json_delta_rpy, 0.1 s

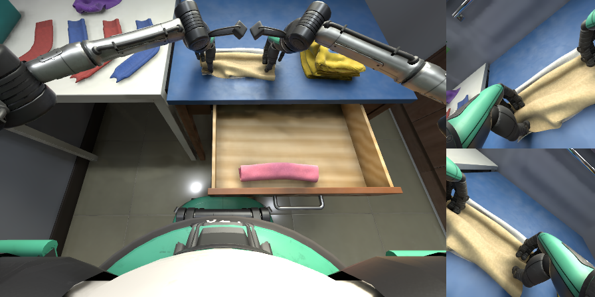R 625 -150 770, 4 6 -100, 100 0 4, 20, tips 16 30 124, 21 65 125, 4 66 125, -12 60 122, -28 62 109. L 629 40 768, 3 -5 -100, -100 0 -3, 31, tips 15 -24 124, 21 -69 125, 4 -71 125, -13 -65 121, -27 -67 109. Base. Head 0 56. Camera 162 0 1178, 36 0 -93, 0 -100 0

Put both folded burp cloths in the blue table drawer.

{"right": {"position": {"x": -6.5, "y": -3.0, "z": -0.1}, "grip": 0.22}, "left": {"position": {"x": -7.7, "y": -3.1, "z": 0.0}, "grip": 0.31, "index": {"index_x": -0.1, "index_y": 1.0, "index_z": 0.4}, "middle": {"middle_x": -0.1, "middle_y": 1.7, "middle_z": 0.5}, "ring": {"ring_x": 0.0, "ring_y": 1.3, "ring_z": 0.1}, "little": {"little_x": -0.1, "little_y": 1.2, "little_z": 0.0}}}
